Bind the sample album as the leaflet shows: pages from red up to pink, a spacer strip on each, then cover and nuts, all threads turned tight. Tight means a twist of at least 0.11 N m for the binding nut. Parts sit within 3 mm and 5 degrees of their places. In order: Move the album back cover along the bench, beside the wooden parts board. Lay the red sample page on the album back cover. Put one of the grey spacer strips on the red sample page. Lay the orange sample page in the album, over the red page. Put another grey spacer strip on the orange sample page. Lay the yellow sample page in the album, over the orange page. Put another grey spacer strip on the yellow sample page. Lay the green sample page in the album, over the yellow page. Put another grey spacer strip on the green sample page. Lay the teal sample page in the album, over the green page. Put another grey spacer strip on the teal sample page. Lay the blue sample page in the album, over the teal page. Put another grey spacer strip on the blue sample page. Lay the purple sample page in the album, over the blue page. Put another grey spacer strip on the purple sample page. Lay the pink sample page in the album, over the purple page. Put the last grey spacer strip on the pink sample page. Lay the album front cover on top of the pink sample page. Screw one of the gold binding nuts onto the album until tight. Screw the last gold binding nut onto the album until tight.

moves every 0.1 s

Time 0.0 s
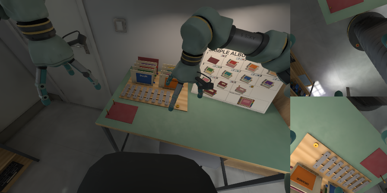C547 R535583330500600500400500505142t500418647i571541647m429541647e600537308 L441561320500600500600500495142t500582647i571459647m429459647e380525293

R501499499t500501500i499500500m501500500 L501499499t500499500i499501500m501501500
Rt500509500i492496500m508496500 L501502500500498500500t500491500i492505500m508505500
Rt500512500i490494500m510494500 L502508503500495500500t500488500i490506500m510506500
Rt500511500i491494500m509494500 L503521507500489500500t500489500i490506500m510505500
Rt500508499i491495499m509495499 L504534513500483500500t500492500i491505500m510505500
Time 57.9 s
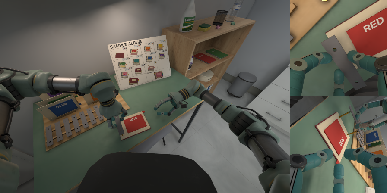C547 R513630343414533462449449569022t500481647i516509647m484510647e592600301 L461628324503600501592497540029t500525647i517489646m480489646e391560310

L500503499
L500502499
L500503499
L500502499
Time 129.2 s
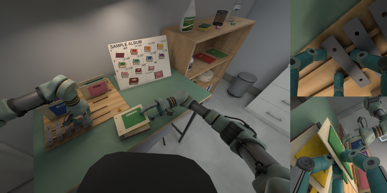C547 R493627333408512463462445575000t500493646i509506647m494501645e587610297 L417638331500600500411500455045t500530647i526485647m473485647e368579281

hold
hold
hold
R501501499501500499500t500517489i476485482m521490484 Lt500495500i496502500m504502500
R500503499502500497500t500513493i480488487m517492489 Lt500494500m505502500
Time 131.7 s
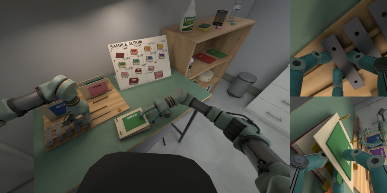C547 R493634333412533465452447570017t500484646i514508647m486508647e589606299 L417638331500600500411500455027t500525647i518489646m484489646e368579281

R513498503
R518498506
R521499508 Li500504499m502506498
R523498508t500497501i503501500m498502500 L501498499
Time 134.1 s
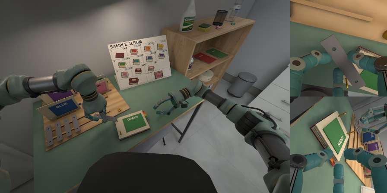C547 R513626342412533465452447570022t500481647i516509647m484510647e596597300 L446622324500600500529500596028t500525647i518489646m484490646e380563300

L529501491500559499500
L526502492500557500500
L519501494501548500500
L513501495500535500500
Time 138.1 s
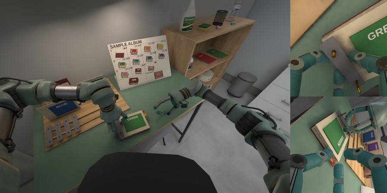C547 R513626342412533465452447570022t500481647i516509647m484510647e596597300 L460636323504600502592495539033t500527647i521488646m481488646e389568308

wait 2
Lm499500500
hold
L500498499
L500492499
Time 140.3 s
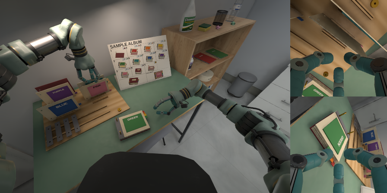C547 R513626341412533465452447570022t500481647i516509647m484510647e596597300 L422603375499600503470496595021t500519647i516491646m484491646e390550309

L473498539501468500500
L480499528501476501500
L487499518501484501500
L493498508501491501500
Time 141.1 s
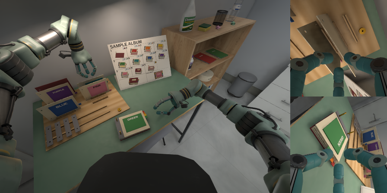C547 R513626341412533465452447570022t500481647i516509647m484510647e597597300 L415602386497600504443496582021t500519647i516491646m484491646e399549315

L501505499
L501511499
L501515499
L500518499
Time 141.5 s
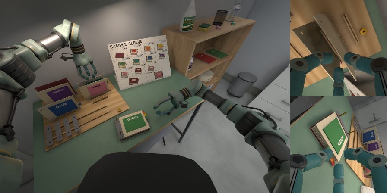C547 R513626341412533465452447570022t500481647i516509647m484510647e596597299 L415607386497600504443495582021t500519647i516491646m484491646e399552315

L500519499
L500515499
L500510499t500495500i497502500m503502500
L501504498m504502500
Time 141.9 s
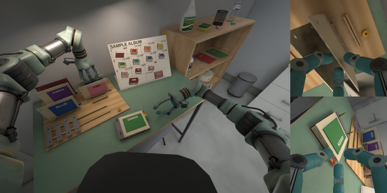C547 R513626341412533465452447570022t500481647i516509647m484510647e596597299 L415612386497600504443496582020t500518647i516491646m484491647e399555315

L501501498t500495500i497502500m504502500
Lt500495500i496502500m504502500
Lt500495500i496502500m504503500
Lt500495500i496502500m504503500
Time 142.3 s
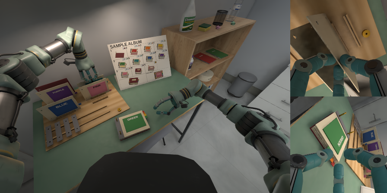C547 R513626341412533465452447570022t500481647i516509647m484510647e596597299 L415613386497600504443495582008t500511647i511493646m489494647e399556315

Lt500494500i496503500m505503500
Lt500499499i496503500m505503499
Lt500500499i500501500m506503499
Lt500494497i496503497m505503497
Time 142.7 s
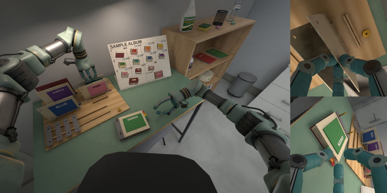C547 R513626341412533465452447570022t500481647i516509647m484510647e596597299 L415613386497600504443495582004t500511647i509495647m493495647e399556315

Lt500487494i490507493m510507493
Lt500481491i483511488m515511488
Lt500481490i481512487m517513487
Li482512487
R500498498501500500500 Lt500483490
R499497498503500501500 Li484513487
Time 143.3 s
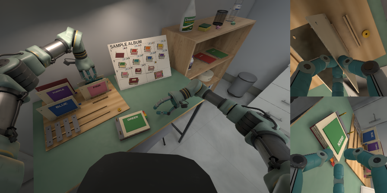C547 R513626341412533465452447570022t500481647i516509647m484510647e597597299 L415613386497600504443495582000t500507647i506495646m495495646e399556315

R498496498505499503500 L501497498
R496493498509498506500 L501495498
R493489498513497510500 L501490497
R490486498519496513500 L502481496502500501500
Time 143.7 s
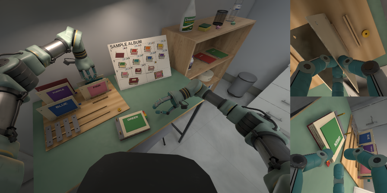C547 R511624341411531466454438564022t500481647i516509647m484510647e597598299 L415612386497600504443495582000t500507647i506495645m495495646e399555315

R488484497522495516500 L504472493505500503500i484513488m515514487
R487483498524495517500 L508460487510500507500
R487483498524494518500 L512452481514500510500
R487483497524494518500 L519447472517501512500
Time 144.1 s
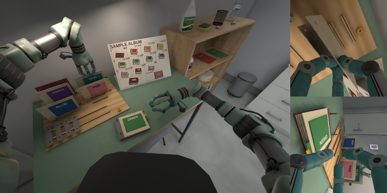C547 R507620341408523468464418544022t500481647i516509647m484510647e595601298 L416602384492599511443486581000t500507647i506495645m495495646e393549310

R487483498525494518500 L525448465517501512500
R487483498525495518500 L533457458512501509500
R487483498525495518500 L540469453505502505500
R488483499524495517500 L546485450495504499500i485514488m514515488e507493504
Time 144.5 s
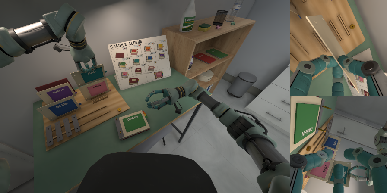C547 R502614341407512466482403515022t500481647i516509647m484510647e591604299 L425585373480593530447464577000t500507647i506495645m495495646e388540306

R487483499523495517500 L550497449487505494500i483511487m518512486e512500509
R488484499521495515500 L551506449480506489500
R489487498519496514500 L552510449477507487500
R492489498514497510500 L552512449475508486500
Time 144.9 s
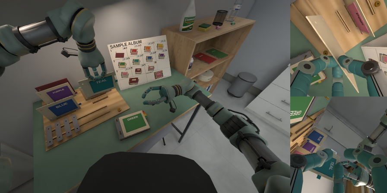C547 R498608341407503462502401487022t500481647i516509647m484510647e585605301 L442585356488598517450479584000t500507647i506495645m495495646e391541308

R495492498509498507500 L552513449474508486500
R498495498505499503500 L548513453476507487500
R500497499 L542511459479506489500
L532508469484505491500
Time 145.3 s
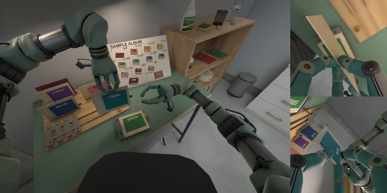C547 R496606341408500460510403476022t500481647i516509647m484510647e584605301 L461590336505599486458515590000t500507647i506495645m495495646e397549313

L522505478489503494500
L512502488
hold
L501499497499500499500
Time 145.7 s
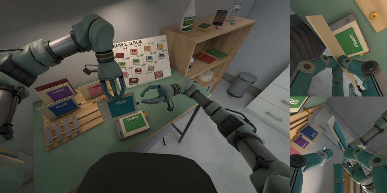C547 R496606341408500460510403476022t500481647i516509647m484510647e584605301 L467591331510597477461525589000t500507647i506495645m495495646e400552315

hold
L500499499
R499499498 Lt500481488i480513484m520515483
R497498496499500500500 Lt500479486i478515482m522516481
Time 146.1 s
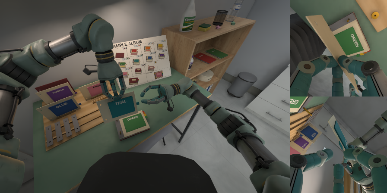C547 R496606341408500460510403476022t500481647i516509647m484510647e584605301 L467592331511597476462526589000t500507647i506495645m495495646e400553315

R494497493498500499500
R489497489497501499500 Lm523516480
R484497486496501499500e494510495 Li477515481
R480498486497501499500e490511496
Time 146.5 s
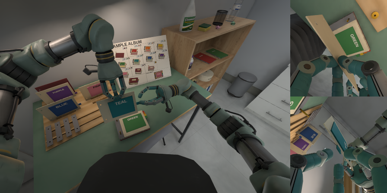C547 R493606338408500461509403479022t500481647i516509647m484510647e583607300 L467592331510597476462526589000t500507646i506495645m495495646e400553315

R479498488
R479498490
R481499491
R485499492
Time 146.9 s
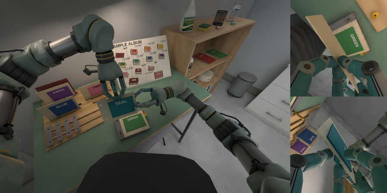C547 R486606335408500461508402480022t500481647i516509647m484510647e580611299 L467592331510597476462526589000t500507646i506495645m495495646e400553315

R490498494t500505500i496498500m504497500
R495498496t500506500i495497500m505497500
Rt500506500i495497500
Rt500506500i495497500m505497500
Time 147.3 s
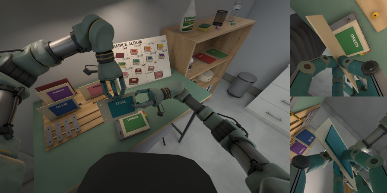C547 R483606333408500461508402480013t500486647i512507647m487507647e579611299 L467592331510597476462526589000t500507646i506495645m495495646e400553315

Rt500506500i495497500m505497500
Rt500506499i499499499m505497499
Rt500507499m506497499
Rt500506497i491495496m507497496
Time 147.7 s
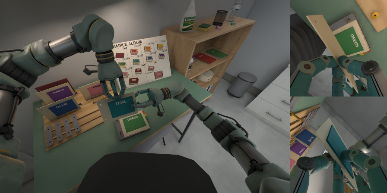C547 R483606333408500461508402480006t500491647i512507648m492504647e579611299 L467592331511597476462526589000t500507646i506495645m495495646e400553315

Rt500512493i480489489m515492490
Rt500518488i471483480m523487482
Rt500520486i471483477m524487480
Rt500519487m523488481
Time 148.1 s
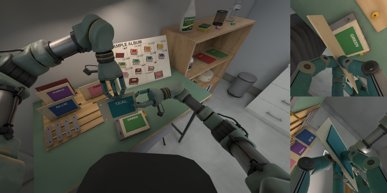C547 R483606333408500461508402480000t500493646i510506647m494503645e579611299 L467592331511597476462526589000t500507646i506495645m495495646e400553315

Ri472483478m523487481
Rt500518488
Lt500484491i482512487m517514486
Lt500494497i494504496m506505496
Lt500501500i501500500m499500500
Lt500502500i502499500m498499500
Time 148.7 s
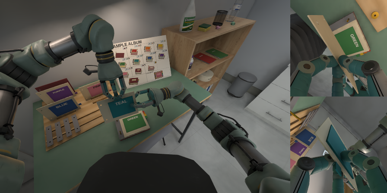C547 R483606333408500461508402480000t500493646i510506647m494502645e579611299 L467592331511597476462526589001t500509647i507494646m494494646e400553315

Lt500503500i503498500m497498500
Lt500503499i503498500m497498500
Lt500508499i506497500m493497500
Lt500508499i505498501
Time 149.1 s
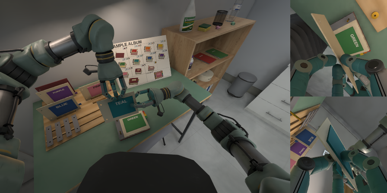C547 R483606333408500461508402480000t500493646i510506647m494502645e579611299 L467592331511597476462526589010t500514647i510492646m491492646e400553315

Lt500505500i504499501m495499501
Lt500501500i503500501m497500501
L500498499
L500491501m499500500
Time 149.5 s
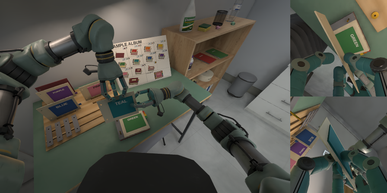C547 R483606333408500461508402480000t500493646i510506647m494502645e579611299 L467592331511597476462526589019t500518647i515492647m485491647e400553315

L499483503
L498476505
L498476505
R502500499498500499500 L498483503
